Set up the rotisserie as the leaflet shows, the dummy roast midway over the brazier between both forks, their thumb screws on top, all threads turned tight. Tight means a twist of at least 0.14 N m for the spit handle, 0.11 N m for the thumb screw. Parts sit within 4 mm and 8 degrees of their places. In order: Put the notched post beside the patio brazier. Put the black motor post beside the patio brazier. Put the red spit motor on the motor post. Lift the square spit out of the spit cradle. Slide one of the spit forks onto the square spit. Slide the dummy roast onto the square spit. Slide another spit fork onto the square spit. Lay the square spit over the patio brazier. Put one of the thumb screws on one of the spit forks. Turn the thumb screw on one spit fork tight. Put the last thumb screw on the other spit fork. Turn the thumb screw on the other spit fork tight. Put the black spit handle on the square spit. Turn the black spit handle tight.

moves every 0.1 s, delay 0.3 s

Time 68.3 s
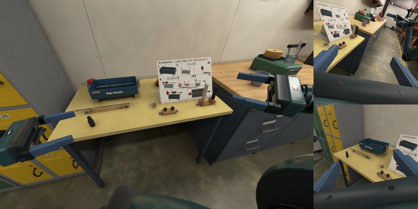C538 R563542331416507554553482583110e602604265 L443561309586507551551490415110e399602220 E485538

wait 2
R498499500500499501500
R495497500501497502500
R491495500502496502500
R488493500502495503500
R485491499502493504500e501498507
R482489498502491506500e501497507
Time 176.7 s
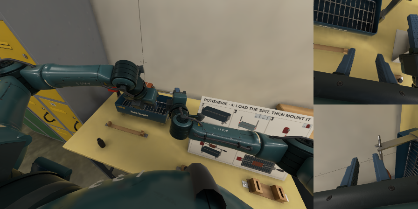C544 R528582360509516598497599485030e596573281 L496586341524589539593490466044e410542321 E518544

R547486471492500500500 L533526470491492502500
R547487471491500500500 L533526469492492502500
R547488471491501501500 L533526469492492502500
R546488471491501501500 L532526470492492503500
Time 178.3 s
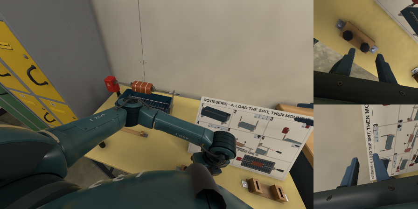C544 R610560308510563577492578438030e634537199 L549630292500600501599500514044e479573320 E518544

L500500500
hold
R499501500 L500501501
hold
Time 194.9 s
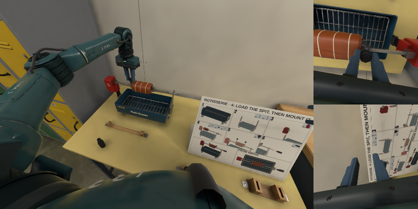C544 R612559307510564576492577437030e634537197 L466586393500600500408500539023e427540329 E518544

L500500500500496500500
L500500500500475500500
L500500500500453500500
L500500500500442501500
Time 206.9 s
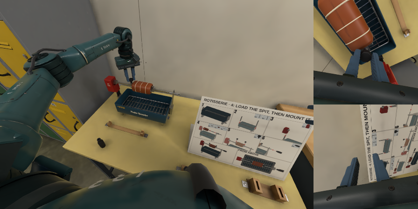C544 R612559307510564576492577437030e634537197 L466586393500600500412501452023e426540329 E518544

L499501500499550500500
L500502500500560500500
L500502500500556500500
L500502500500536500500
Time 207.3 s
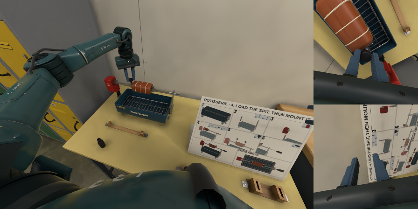C544 R612559307510564576492577437030e634537197 L466586393500600500406500465024e426540329 E518544

L500502500500514500500
hold
hold
L500502500499501500512
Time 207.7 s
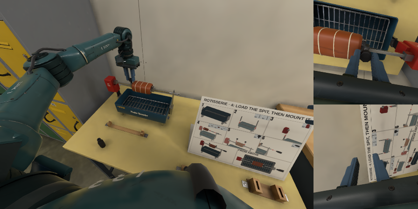C544 R612559307510564576492577437030e634537197 L466586393500600500407500536023e426540329 E518544

hold
hold
hold
L500499500
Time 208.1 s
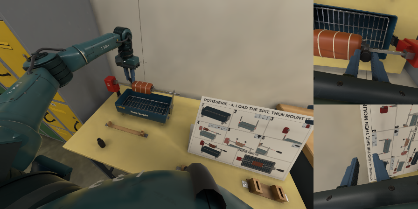C544 R612559307510564576492577437030e634537197 L466586393500600500408500539027e426540329 E518544

hold
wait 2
L500485500
L502473497501498500500
L513479483501489500500
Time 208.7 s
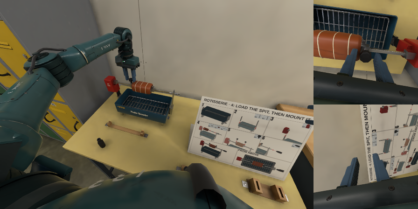C544 R612559307510564576492577437030e634537197 L466586392500600499408500539035e427540329 E518544

L524495467500480501503
L529508459500476500500
L530516457500474500500
L529520457499474500500
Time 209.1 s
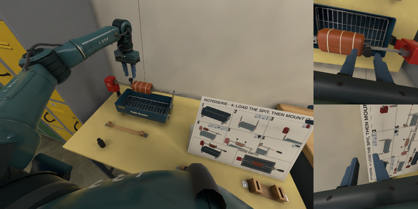C544 R612559307510564576492577437030e634537197 L467579391500600500407500536035e425537329 E518544

L530522457499474500500
L530523457499474499500e503509501
L530523457499474499503
L530523458500474500500
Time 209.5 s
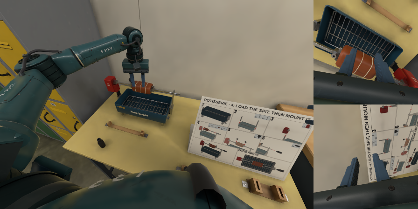C544 R612559307510564576492577437030e634537197 L481584372499600501400500496038e422541327 E518544

L529523459500475500500
L529523459500474500500
L529523460499474500500
L529524459500475499500
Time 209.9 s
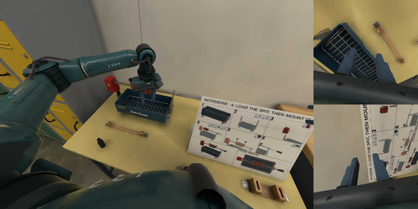C544 R612559307510564576492577437030e634537197 L494594354500600500409500459041e424545328 E518544

L529525459500474499503
L528524460500474500500
L529524459500474500500
L529524460500475500500
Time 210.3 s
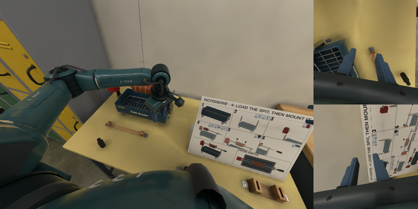C544 R612559307510564576492577437030e634537197 L506603339499600500428500431041e433552330 E518544

L529525460500474500500
L528525460500474500500
L528525460500474499500
L528525460500474499500
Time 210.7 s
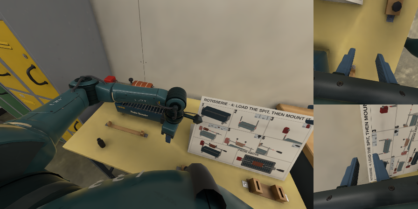C544 R612559307510564576492577437030e634537197 L520615319500600500463500407044e446561330 E518544

L527523463500476500500
L517515476500485500500
hold
L500500500
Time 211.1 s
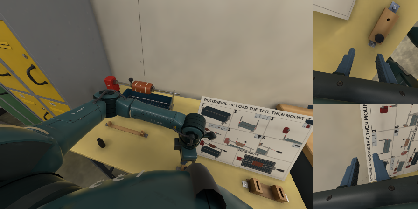C544 R612559307510564576492577437030e634537197 L531624304500600500496500400044e461571325 E518544

hold
L500502500500500500494
L500514500500501500500
L500526501500502500492
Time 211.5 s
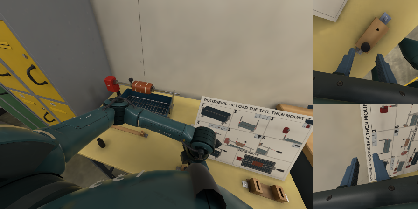C544 R612559307510564576492577437030e634537197 L537630296500600500514500401044e467575322 E518544

L500526501500502500500
L500519500
L501510500
hold
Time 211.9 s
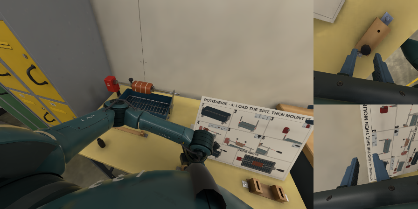C544 R612559307510564576492577437030e634537197 L537635296500600500513500401035e466577321 E518544

hold
L500500500500500500465
hold
hold
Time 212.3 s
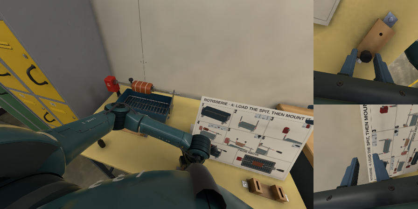C544 R612559307510564576492577437030e634537197 L537641296500600500511500401035e466579320 E518544

hold
hold
hold
hold
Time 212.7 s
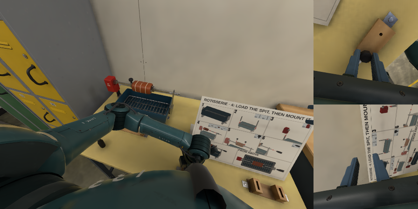C544 R612559307510564576492577437030e634537197 L537641296500600500511500401024e466579320 E518544

hold
L500490500
L499479502500498500500
L494469512500489500500
L490462524500480500500
L486462532500476500500
L484465537500474500500
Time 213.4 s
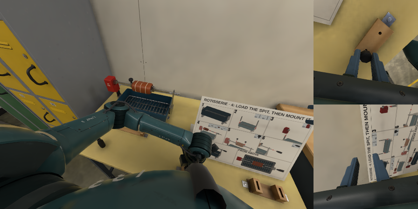C544 R612559307510564576492577437030e634537197 L537636296500600500513500401023e466578321 E518544

L484468539500474501500
L484468539500474501500
L483469540500474501500
L482470542500474500500
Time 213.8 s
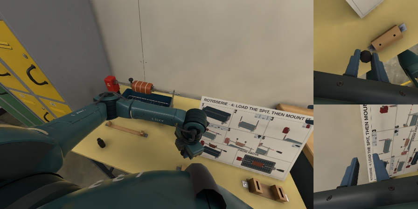C544 R612559307510564576492577437030e634537197 L532622307501600500540500408023e458571326 E518544

L482472542500475500500e481474508
L483472541500475501500e484473507
L483472542501474501500e488477505
L482473542501474500500e487477504
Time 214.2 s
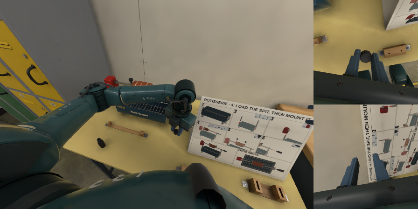C544 R612559307510564576492577437030e634537197 L524607326500600500576499434023e449564329 E518544

L482474543500475500500e489473504
L482474543500475500500
L482475543501475500500
L482476544501475501500
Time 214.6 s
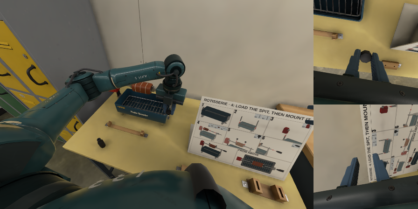C544 R612559307510564576492577437030e634537197 L516595344500600500595500468023e443553331 E518544

L482478544501475501500
L481480545501475500500
L481487545501474500500
L483495541500476500500
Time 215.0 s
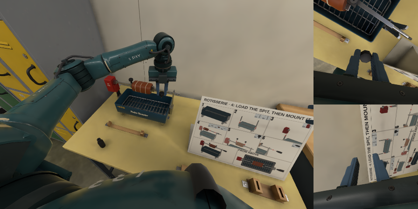C544 R612559307510564576492577437030e634537197 L508583363500600500600500506023e441545332 E518544

L490500526501486500500
L496501510501495500500
hold
hold
